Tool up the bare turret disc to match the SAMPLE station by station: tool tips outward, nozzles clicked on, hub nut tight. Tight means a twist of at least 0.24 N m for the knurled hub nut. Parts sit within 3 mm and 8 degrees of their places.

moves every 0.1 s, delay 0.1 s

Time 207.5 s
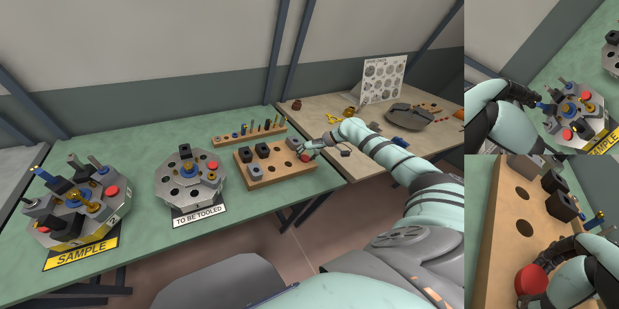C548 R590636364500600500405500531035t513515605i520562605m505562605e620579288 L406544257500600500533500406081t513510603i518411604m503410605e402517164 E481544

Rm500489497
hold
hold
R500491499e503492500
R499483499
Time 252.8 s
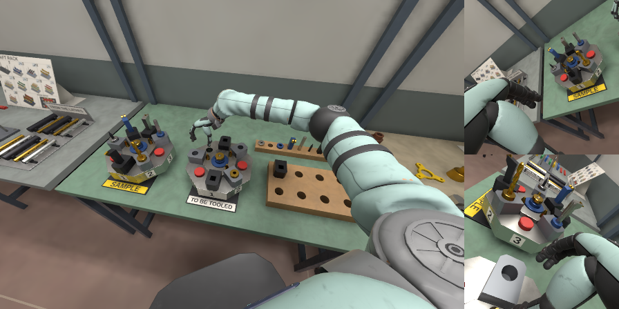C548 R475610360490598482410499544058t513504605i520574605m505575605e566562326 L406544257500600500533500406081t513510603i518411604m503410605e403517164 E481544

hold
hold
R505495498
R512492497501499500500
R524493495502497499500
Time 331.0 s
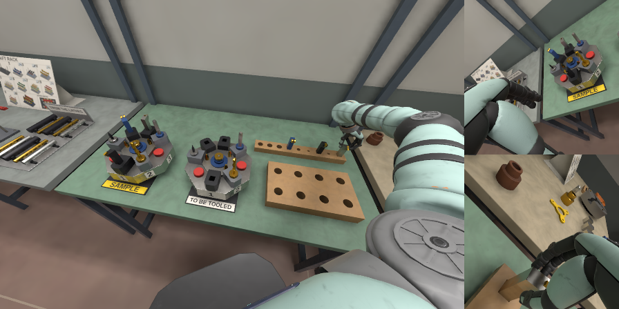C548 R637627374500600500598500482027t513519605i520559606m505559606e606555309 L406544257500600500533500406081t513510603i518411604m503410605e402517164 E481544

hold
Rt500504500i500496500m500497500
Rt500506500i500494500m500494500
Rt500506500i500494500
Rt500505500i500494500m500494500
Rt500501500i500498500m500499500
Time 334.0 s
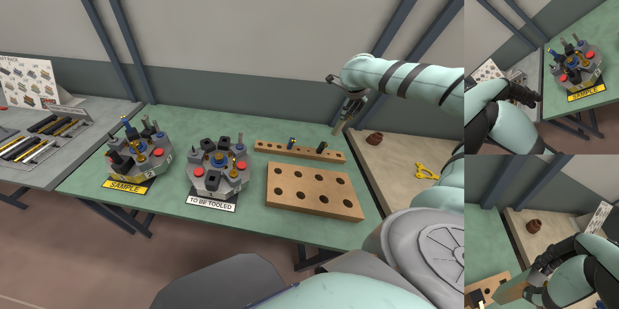C548 R610585375501600500591499541015t513525604i521553605m506553605e616534295 L406544258500600500533500406081t513510603i518411604m503410605e402517164 E481544

R455481500499471501500t502514496
R454484500500471501500
R453485500500470501500
R454487500500470501500
R454488500500471501500
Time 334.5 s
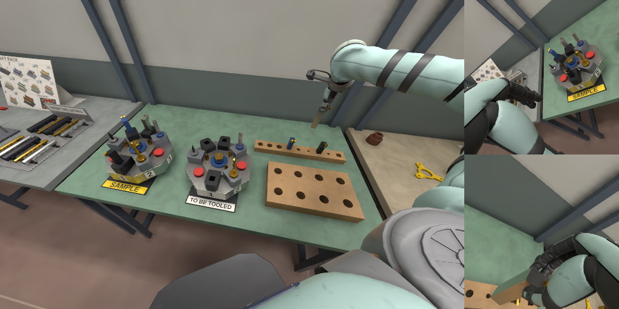C548 R585578376501600500555499584015t513525604i521553605m506553605e616532294 L406544257500600500533500406081t513510603i518411604m503410605e402517164 E481544

R454490500500471501500
R454491500500470501500
R454492500500470501500e492498509
R454493500500471501500
R454493500500471501500
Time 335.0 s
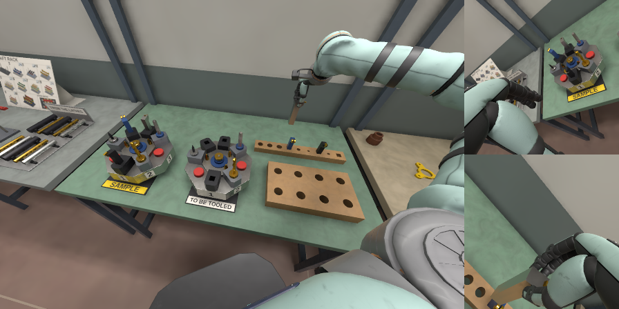C548 R560574376501600500502500600015t513525604i521553605m506553605e612532299 L406544257500600500533500406081t513510603i518411604m503410605e402517164 E481544

R454495500500470501500
R454497501500470501500
R454498501500470501500
R454499500500470501500
R454501500501471501500
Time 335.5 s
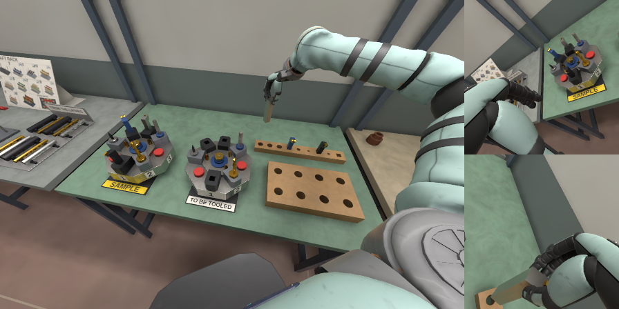C548 R535573377501600500448501585015t513525604i521553605m506553605e603535309 L406544257500600500533500406081t513510603i518411604m503410605e402517164 E481544

R454503500501471501500
R454505500500471500500
R455509500500471501500
R456513500500471501500
R458519500500473501500e461519518
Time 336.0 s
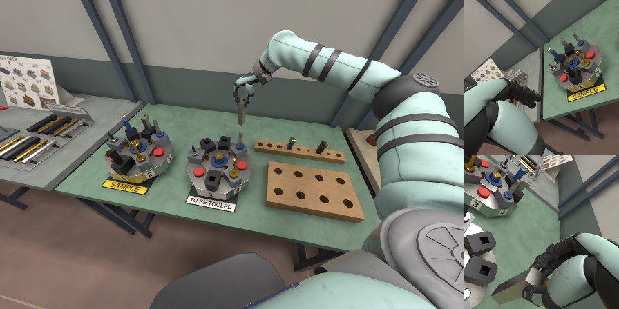C548 R510579378500600499410501544015t513525604i521553605m506553605e585544321 L406544257500600500533500406081t513510603i518411604m503410605e402517164 E481544

R463525500501476500500e461520515
R475530499501483500500e474522508
R487532498501491501500e485521505
R496526499e494516502
R500515499500499500500
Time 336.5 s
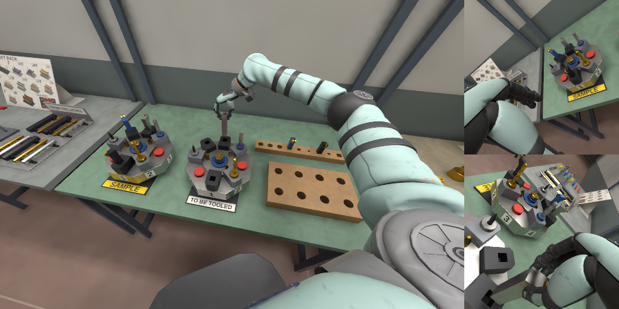C548 R498595378500600500402500518015t513525604i521553605m506553605e573554325 L406544257500600500533500406081t513510603i518411604m503410605e403517163 E481544

R501507498
hold
hold
Rt503514496m499494498
R501497499
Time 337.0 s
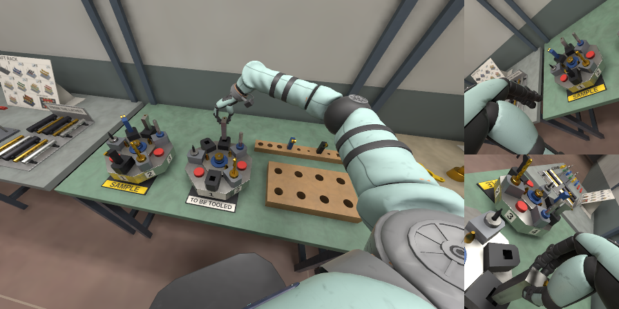C548 R497598378500600500402500518015t513525604i521553605m506553605e573555325 L406544257500600500533500406081t513510603i518411604m503410605e403517163 E481544

hold
R502497499
R503498499
hold
hold
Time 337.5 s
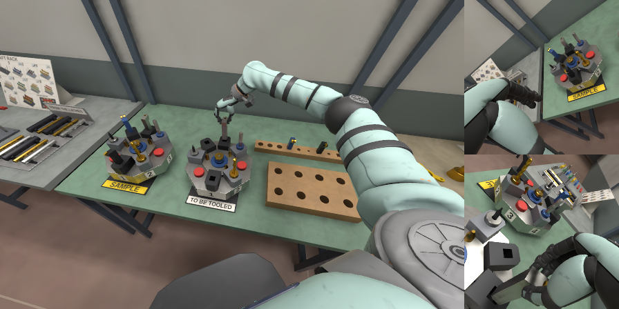C548 R498598378500600500402500518015t514525604i521553606m505553605e573555325 L406544257500600500533500406081t513510603i518411604m503410605e403517163 E481544

hold
R500498498501499500500
R499498497
R500499497500498500500
R500499498
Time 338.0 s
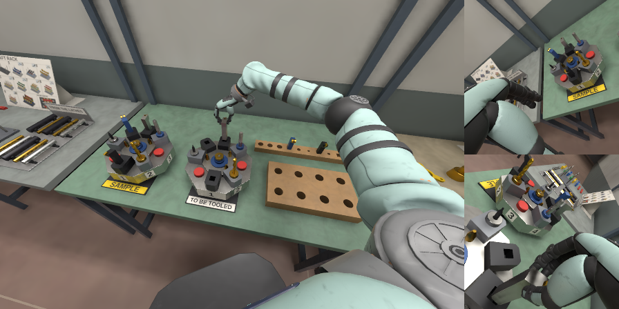C548 R498598377500600500401500516015t514525604i521553606m505553605e573556325 L406544257500600500533500406081t513510603i518411604m503410605e403517163 E481544

R500498498500499500500
Rt501514496
hold
hold
R501498499
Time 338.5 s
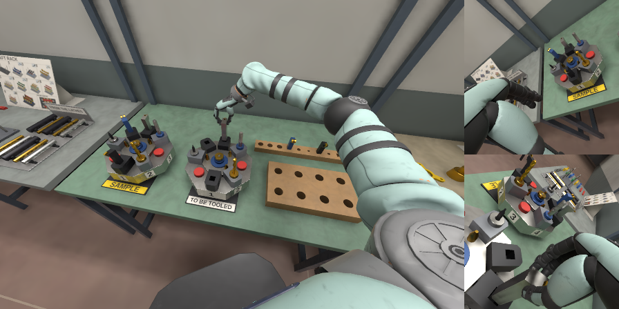C548 R498598377500600500401500515015t514525605i521553606m505553605e573556325 L406544257500600500533500406081t513510603i518411604m503410605e403517163 E481544

R501500499
R501503499
R501504499
R501502499
hold
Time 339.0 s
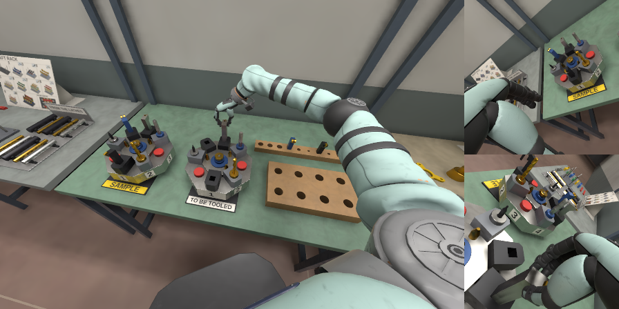C548 R498601377500600500401500515015t514525605i521553606m505553605e573557325 L406544257500600500533500406081t513510603i518411604m503410605e403517163 E481544

hold
hold
R501501499499500501500
R502506500498500501500t500514496
R501510500499500501500
R500511500
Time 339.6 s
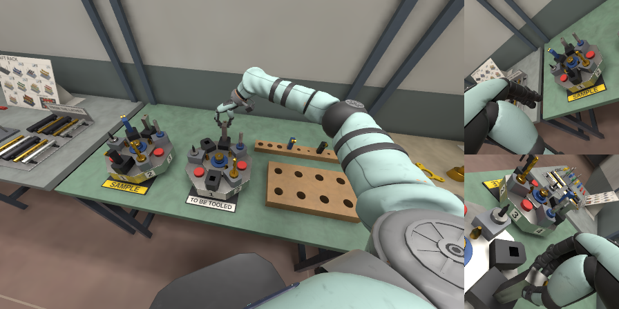C548 R498604378499600498401500515015t513525605i521553606m505553605e572560325 L406544257500600500533500406081t513510603i518411604m503410605e403517163 E481544

R501508499
R501504498
R501501498
hold
hold
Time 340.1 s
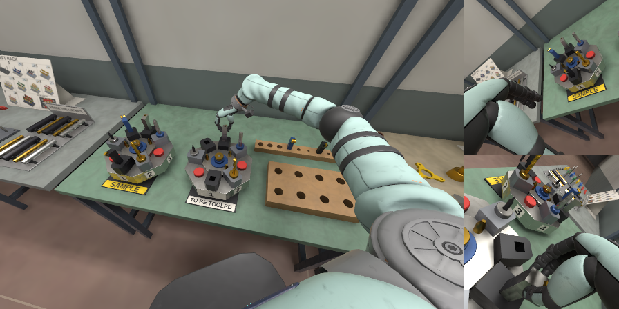C548 R498608378499600498401499515015t513525605i521553606m505553605e572562325 L406544257500600500533500406081t513510603i518411604m503410605e403517163 E481544

hold
hold
R500498499
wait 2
R501499499t501510497i499494498m500496498
Rt500504499i500498499m500498499
Rt500499500i500501500m500501500
Rt500499500i500501500m500501500
Rt500498500i500502500m500502500
Rt500498500i500503500m500503500
Rt500495500i500506500m500505500
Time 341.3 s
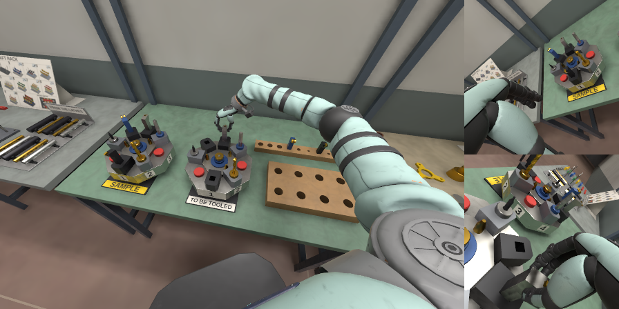C548 R498608378499600498401499515021t512523605i521556605m505556605e572562325 L406544257500600500533500406081t513510603i518411604m503410605e402517164 E481544

Rt500496500i500504500
Ri499503500
hold
R500497499
R500491499
R502484499
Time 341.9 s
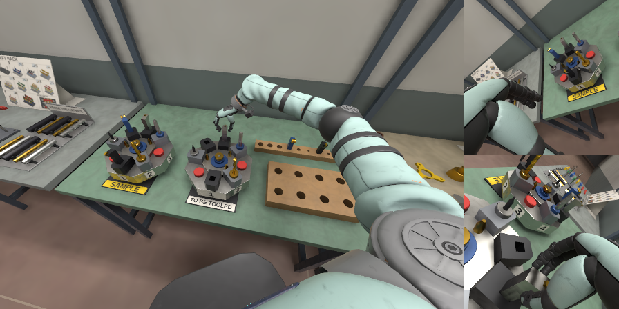C548 R498607378499600498401499515029t512519605i520560606m505560605e572561325 L406544257500600500533500406081t513510603i518411604m503410605e402517164 E481544

R510476500
R521473501
R537478502
R550487504500501500500e531491491
R558497505
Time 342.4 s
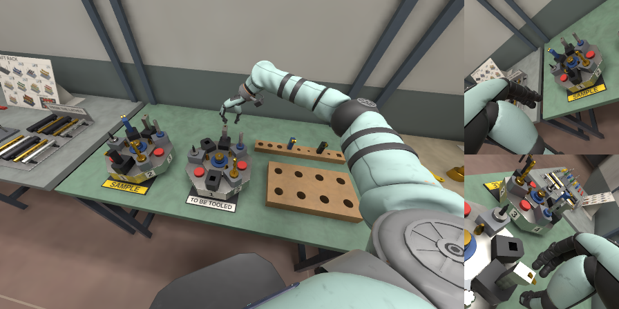C548 R510596379499600499401499515029t512519605i520560606m505560605e583555323 L406544257500600500533500406081t513510603i518411604m503410605e403517164 E481544

R560504505
R559509505500501499500
R558513505
R557515505
R557516504
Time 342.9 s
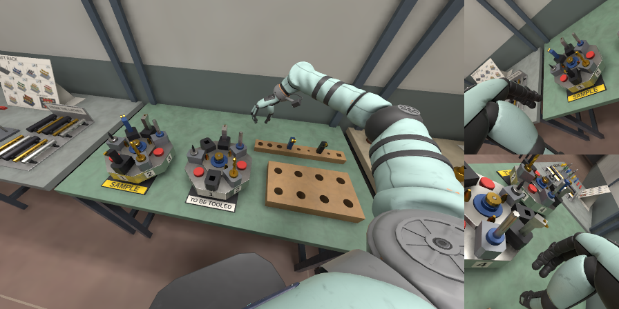C548 R542601382499600499401499517029t512519605i520560606m505560605e598558315 L406544257500600500533500406081t513510603i518411604m503410605e402517164 E481544

R556518504501501499500e513505491
R555520505e508506493
R550521504e502512497
R542521503500501499500e497519501
R528517502e495517502
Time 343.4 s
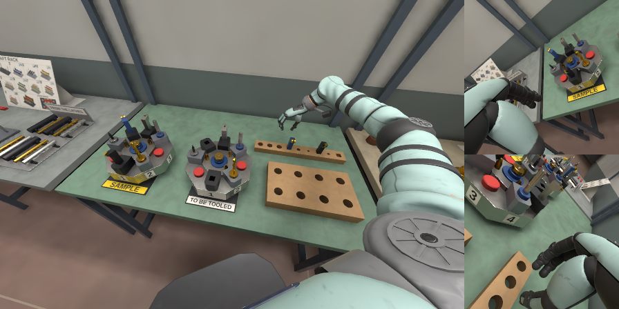C548 R572613385499600500402499518029t512519605i520560606m505560605e601564312 L406544257500600500533500406081t513510603i518411604m503410605e402517164 E481544

R515512500
R506505499
R501500499
hold
R499498499
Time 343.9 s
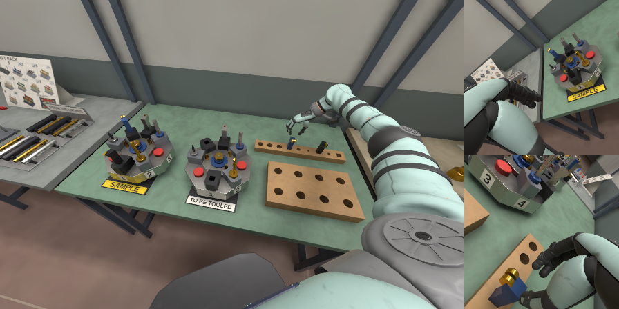C548 R579618386500600500402500518029t512519605i520560606m505560605e600567312 L406544257500600500533500406081t513510603i518411604m503410605e402517164 E481544

hold
hold
R499498499
R498498499
hold
hold
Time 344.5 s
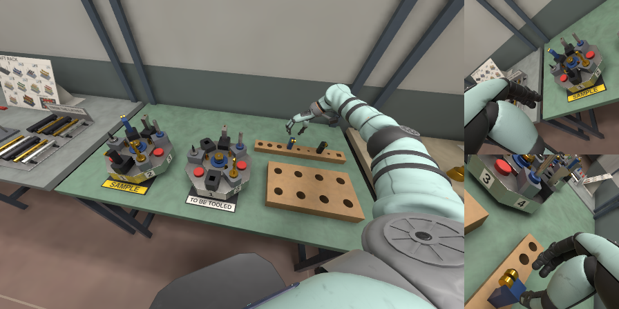C548 R578617386500600500402500518029t512519605i520560606m505560605e600567313 L406544257500600500533500406081t513510603i518411604m503410605e402517164 E481544

R500498499
hold
R500501499
R501505498
R502511498
R502517499
R500518499
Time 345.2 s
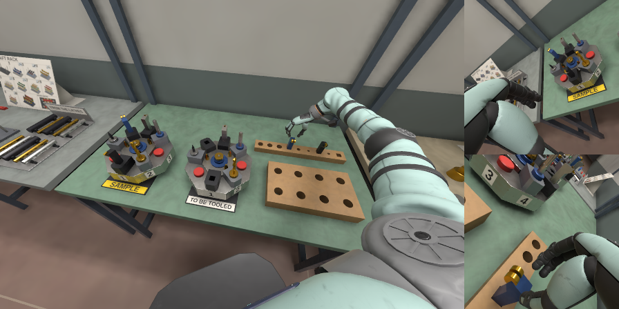C548 R579623386500600500402500518029t512519605i520560606m505560605e599569313 L406544257500600500533500406081t513510603i518411604m503410605e402517164 E481544

R500512499
R500506499
hold
hold
Rt500504500i500497500m500497500
Rt500506500i500494500m500495500
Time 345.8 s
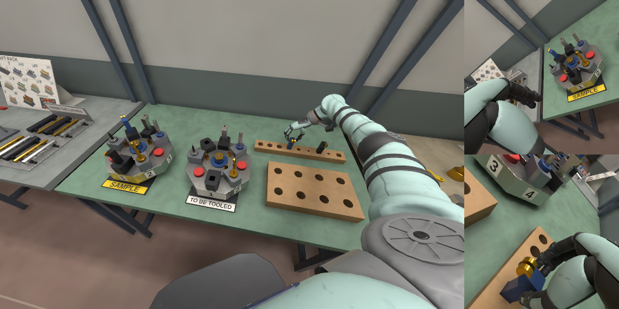C548 R579627386500600500402500518029t512519605i520560606m505560605e597571313 L406544257500600500533500406081t513510603i518411604m503410605e402517164 E481544

Rt500506500m500495500
Rt500505500i500494500m500494500
Rt500505500i500494500m500494500
Rt500501500i500498500m500499500
Rt501507498i500497499m500498499
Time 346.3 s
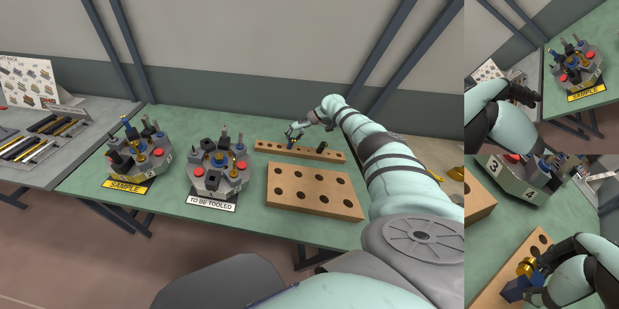C548 R579627386500600500402500518017t512524605i520553606m505553606e597571313 L406544257500600500533500406081t513510603i518411604m503410605e402517164 E481544

Rt501513496i499496498m500496497
Rt502515495i499493497m500494497
hold
Rt501514496i499491498m499492498
Rm499492497
hold
R500497499
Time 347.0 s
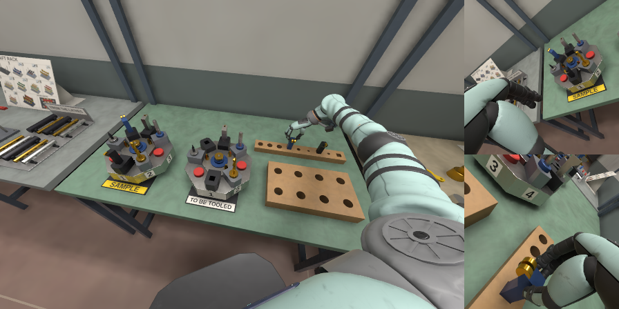C548 R579627386500600500402500518015t513525605i520553606m505553605e597571313 L406544257500600500533500406081t513510603i518411604m503410605e402517164 E481544

R500491499
R499483499
R499473498
R497463498500501501500
R491455497500506501500
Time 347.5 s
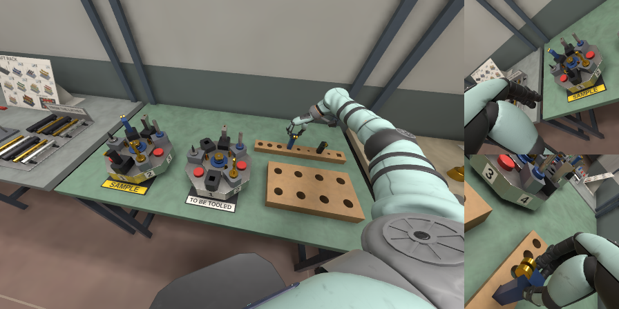C548 R578617386500600500402500519015t512525605i520553606m505553605e601567312 L406544257500600500533500406081t513510603i518411604m503410605e402517163 E481544

R482451496500512500500
R472451495500519500500
R464455494500524500500e516471487
R458461493500527501500
R457467492500528501500
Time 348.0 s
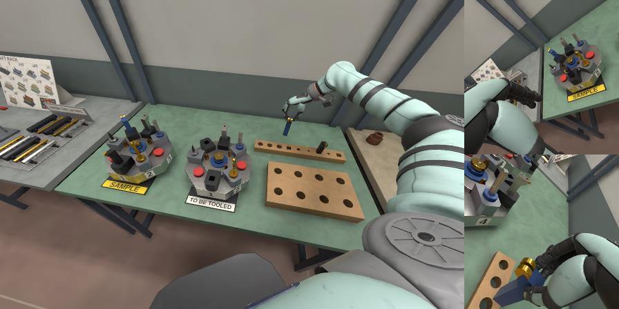C548 R562593384501600500416501555015t512525605i520553606m505553605e610552306 L406544257500600500533500406081t513510603i518411604m503410605e402517164 E481544

R456471493501529501500
R457474493501529501500
R457478493500529501500
R456481493500529501500
R456482493500529501500t502515495m500494498
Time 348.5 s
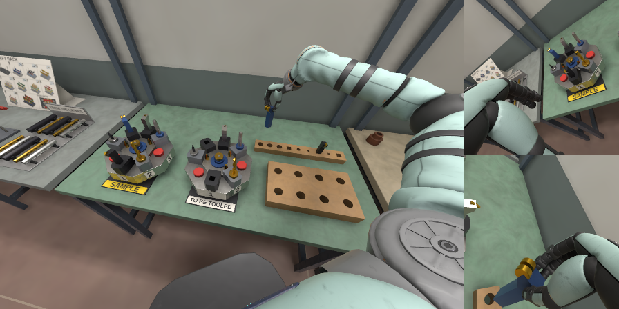C548 R538581380500600500458500591015t512525605i520553606m505553605e603544311 L406544257500600500533500406081t513510603i518411604m503410605e402517164 E481544

R457484493500530500500
R457487493500530500500
R457489493500529500500
R457491493500529500500
R457493493500530500500
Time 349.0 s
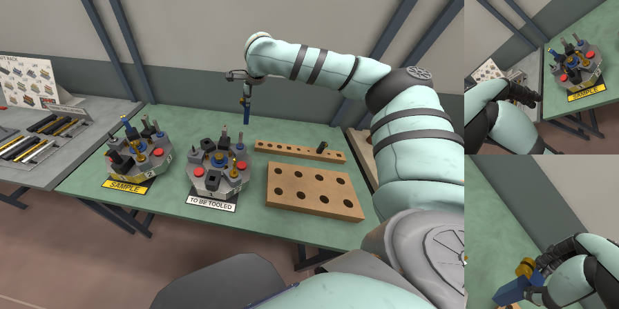C548 R514576377500600500513500599015t512525605i520553606m505553606e579537322 L406544257500600500533500406081t513510603i518411604m503410605e402517164 E481544

R457497493500530500500
R457500492501529500500
R458504492501529500500
R459508493500529500500
R461516494500527500500
